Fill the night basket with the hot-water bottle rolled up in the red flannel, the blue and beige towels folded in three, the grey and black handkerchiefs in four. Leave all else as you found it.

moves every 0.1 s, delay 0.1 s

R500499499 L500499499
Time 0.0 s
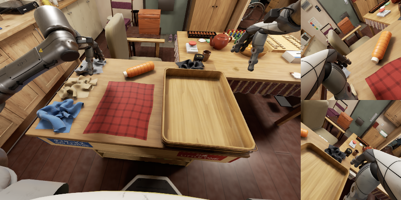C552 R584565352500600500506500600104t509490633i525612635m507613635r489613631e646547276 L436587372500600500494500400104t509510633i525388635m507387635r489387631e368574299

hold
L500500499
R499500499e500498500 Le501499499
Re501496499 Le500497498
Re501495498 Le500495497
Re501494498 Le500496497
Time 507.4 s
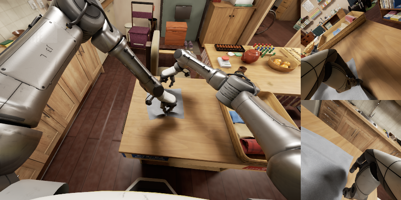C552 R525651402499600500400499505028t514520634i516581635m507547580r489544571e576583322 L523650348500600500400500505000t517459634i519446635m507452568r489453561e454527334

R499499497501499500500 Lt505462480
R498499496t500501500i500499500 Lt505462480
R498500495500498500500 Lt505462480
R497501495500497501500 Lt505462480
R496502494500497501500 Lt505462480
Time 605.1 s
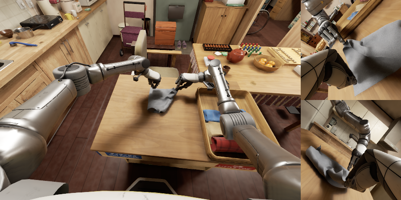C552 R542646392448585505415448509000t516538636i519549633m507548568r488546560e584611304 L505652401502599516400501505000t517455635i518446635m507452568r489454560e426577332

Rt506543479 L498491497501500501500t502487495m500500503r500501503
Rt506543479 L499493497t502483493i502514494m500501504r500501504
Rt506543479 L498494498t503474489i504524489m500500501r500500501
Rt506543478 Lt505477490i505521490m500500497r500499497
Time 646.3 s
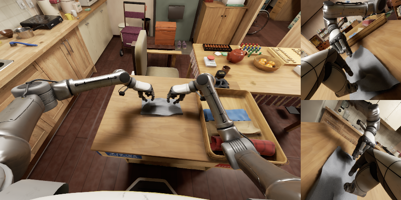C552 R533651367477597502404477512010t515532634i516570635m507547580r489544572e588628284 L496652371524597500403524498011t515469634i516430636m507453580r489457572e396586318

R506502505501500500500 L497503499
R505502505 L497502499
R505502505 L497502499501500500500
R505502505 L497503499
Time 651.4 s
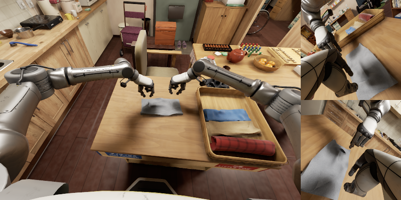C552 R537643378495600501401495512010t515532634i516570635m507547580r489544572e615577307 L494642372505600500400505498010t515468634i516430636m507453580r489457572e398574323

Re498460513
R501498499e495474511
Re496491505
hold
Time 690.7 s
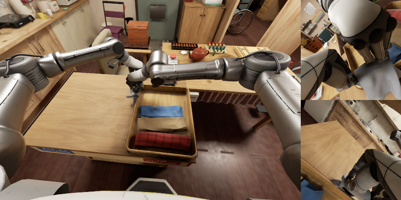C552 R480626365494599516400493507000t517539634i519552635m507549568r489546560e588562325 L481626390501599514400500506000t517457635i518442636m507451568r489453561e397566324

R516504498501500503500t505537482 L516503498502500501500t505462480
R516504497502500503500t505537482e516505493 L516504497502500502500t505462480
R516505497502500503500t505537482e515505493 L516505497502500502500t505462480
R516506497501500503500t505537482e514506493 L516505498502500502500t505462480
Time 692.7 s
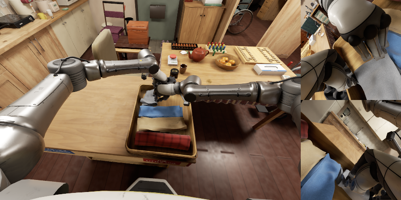C552 R509644364468592521406466506000t517538634i519551634m507549568r489546560e616571309 L510644389478596519403477506000t517457635i518442636m507451568r489453561e428573333

R509511497500500503500t505538481e503509495 L510511498501500502500t505462480
R509511497t505538481 L509511498500500502500t505462480
R508510497500500501500t505538481 L509510497t505462480
R507509497t505538481 L508509498t505462480
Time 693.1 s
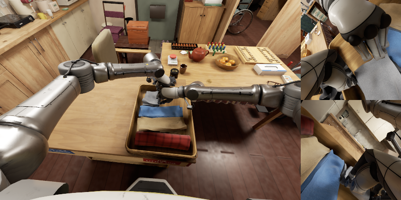C552 R513650363465591521407463506000t517538634i519551634m507549568r489546560e618575306 L515650389475595519404474507000t517457635i518442636m507451568r489453561e434575333

R506507498t505538481 L507507498t505462480
R504505499t505538481 L504505499501500500500t505462480
R503504498t505538481 L503504498t505462480
R501502498t505538481 Lt505462480
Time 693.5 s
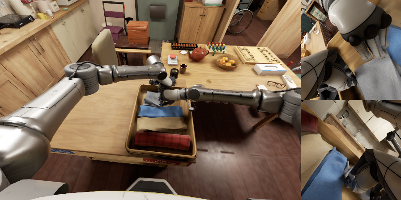C552 R516653363464591521408462506000t517538634i519551634m507549568r489546560e619579303 L517653388475595519404474506000t517457635i518442636m507451568r489453561e437577333

Rt505538481 L500500499t505462480
Rt505538481 Lt505462480
Rt505538481 Lt505462480
Rt505537482 Lt505462480
Rt504533485i506471482m500500501r500500501 Lt504467484i507536481m500500501r500500501
Rt501516494i502491495m500499506r500498505 Lt501486493i502515493m500501506r500502505
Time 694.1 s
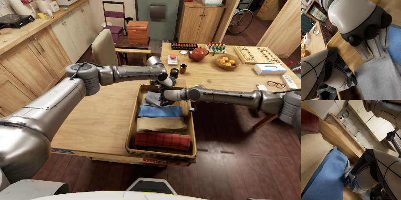C552 R516653363465591521407463506000t517538634i519551634m507549568r489546560e619579303 L518653388475595519404474506000t517457635i518442636m507451568r489453561e437577333

Rt499497499i498516502r500499506 Lt499507499i499493499r500501506
Rt498491500i497521501m500498509r500497508 Lt498513500i498484500m500502509r500502508
Rt498489501i497521501m500500508r500499506 Lt497515501i498485499m500501507r500502507
Rt499493501i499509500r500499504 Lt498509501i499491500m499500505r500502505
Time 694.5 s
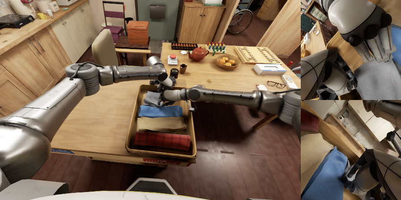C552 R516653363465591521407463506011t515531634i516571635m507547578r489543569e619579303 L518653388476595520404474506011t515468634i516429636m507454578r489457570e437577333

Ri500501500r500500502 Lt500502500i500499500r500500504
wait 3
Lr500499500
hold
hold
Lr500499500
R500497499 L500497499
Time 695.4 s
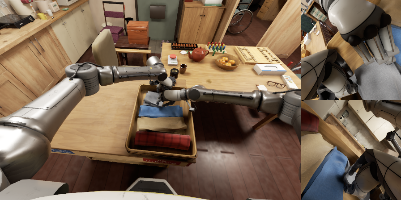C552 R516653363465591521407463506014t515529634i517572635m507547580r489543571e619579303 L518653389476595520404474506014t515470634i516428636m506453580r489456572e437577333

R501493498500501499500 L500494499499499499500
R501489498500501498500 L500490498499499498500
R502486498500500497500e500480507 L500486497499499497500r500501499e497493502
R504483497500500496500 L499483498499499496500
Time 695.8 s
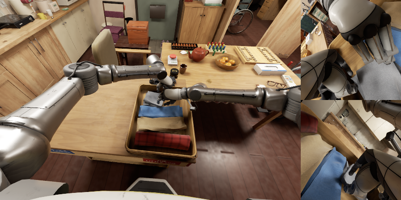C552 R517649363467592522407465507014t515529634i517572635m507547580r489543571e620573305 L518649388478596518403477506014t515470634i516428636m506453580r489456572e435575333

R505480497499501495500 L497480499499499495500
R506480498498501495500 L495480499499499495500
R508481499498500494500 L494480500499499495500
R509481499498500493500 L491480501499499494500
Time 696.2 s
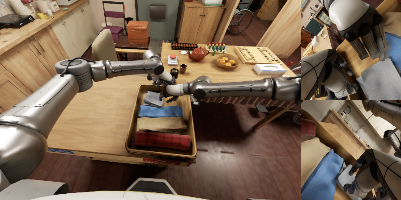C552 R521641363474595520404472508014t515529634i517572635m507547580r489543571e621561306 L517641388485597517401484504014t515470634i516428636m506453580r489457571e429572334

R510481499497500493500 L489480501499499494500
R509482499496500493500 L487482501499499495500
R509484500496500494500 L487483501499499495500
R509487500497499494500 L488486501498499496500
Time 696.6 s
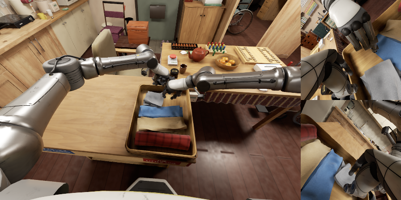C552 R526634363484597515402482509014t515529634i517572635m507547581r489543571e622553306 L513633389493599516400492503014t515470634i516428636m506453580r489457571e421571333

R507489500497499495500 L489488501499499497500
R505491500498500496500 L491492501499499497500
R504494500498500497500 L493494501
R502497499499500498500 L495496499
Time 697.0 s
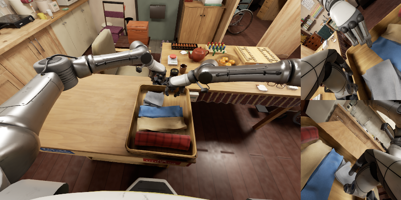C552 R530631364490599512401489509014t515529634i517572635m507547580r489543571e622549306 L509630390497599514400497502014t515470634i516428636m506453580r489457571e417570332

R500498499
L499499499
hold
hold
R500498500 L498500498500501499500
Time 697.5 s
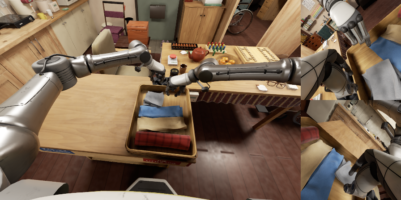C552 R530631364490599511401489509014t515529634i517572635m507547580r489543571e622549306 L508629390497599514400496502014t515470634i516428636m506453580r489457571e417570332

R502498501 L497502496499501499500
R504497503500500499500e497498503 L495505493498502499500
R505497504 L494507491497503499500
R506496506 L492509490496503499500
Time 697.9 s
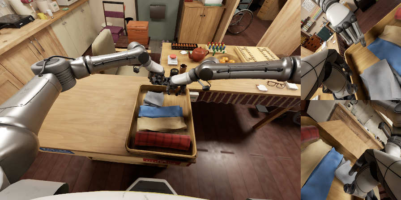C552 R531630365491599511401490509014t515529634i517572635m507547581r489543571e622548307 L507632388498599511400498505014t515470634i516428636m506453580r489457571e415571331

R508495508501501499500 L491511489495503499500
R509495510 L490513489495504498500
R510495512501501499500 L490513488496504498500e497506498
R509494513501501499500 L490514488496504499500e498506498
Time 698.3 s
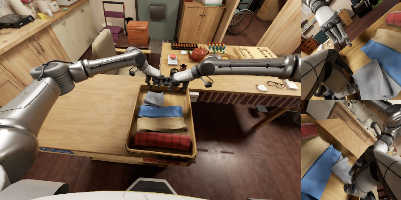C552 R535628370492599513401491510014t515529634i517572635m507547580r489543571e623548306 L503637383501600505401501511014t515470634i516428636m506453580r489457571e412574329

R510494514501501498500 L491514489496504500500
R510494515501502498500 L493513491497503500500
R510494515501502498500 L495512492498503500500
R509494515502501498500 L496512493499503500500
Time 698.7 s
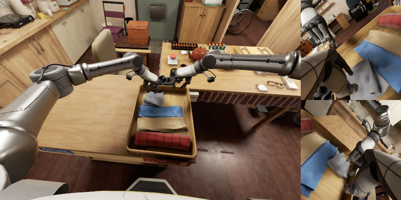C552 R540626377495599514401493513014t515529634i517572635m507547581r489543571e622548307 L500643379502600500401502516014t515470634i516428636m506453580r489457571e411578328

R509494516502501498500 L497511495500502500500
R508494516e492501508 L498510496500502500500
R508495516501502498500 L499509496
R507496517502502498500 L499509496500501500500
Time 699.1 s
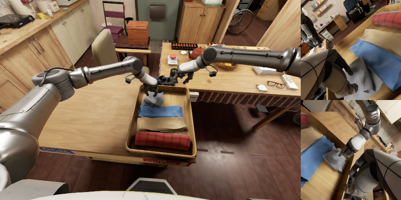C552 R544624385497599516401495514014t515529634i517572635m507547581r489543571e620547308 L499648377502600499402502519014t515470634i516428636m506453580r489457571e412580327

R507496517502502498500 L498508496
R506497517502502497500 L498507494500501500500
R504498518503503496500 L498507492
R503499518503503497500 L498507490
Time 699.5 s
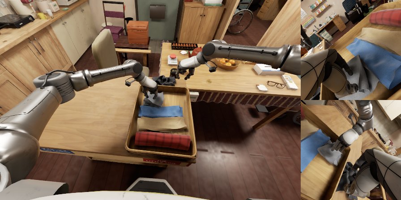C552 R547623393502598519402498517014t515529634i517572635m507547581r489543571e617548311 L499652375502600499402502520014t515470634i516428636m506453580r489457571e411583326

R502499516502502498500 L497506489
R501499515 L497505488500499500500
R501499513e487504509 L497503488500498500500
R500499509 L498502489500498500500
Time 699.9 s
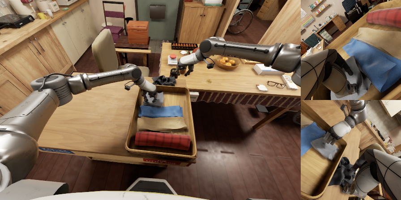C552 R548623400504598520402500519014t515529634i517572635m507547581r489543571e612549314 L498655371502600499402502518014t515470634i516428636m506453580r489457571e408584324

R500498506 L499501491500498499500
R500499503 L499500494
L499500497500499500500
hold
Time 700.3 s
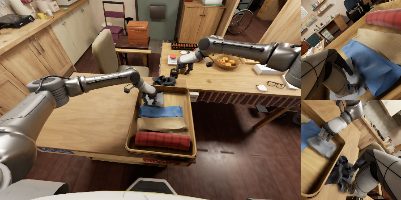C552 R548623403504598520402500519014t515529634i517572635m507547581r489543571e611550315 L498656368502600499401503516014t515470634i516428636m506453580r489457571e406585323

hold
hold
L500494499
L499487499501499500500
L499481499501497500500
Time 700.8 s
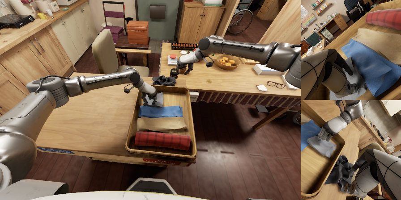C552 R548623403504598520402500519014t515529634i517572635m507547581r489543571e611550315 L498654368502600499401502516014t515470634i516428636m506453580r489457571e405584323

L499477500500496500500e496486504
L499473503501496501500
L499470507502496501500
L498470512502496500500
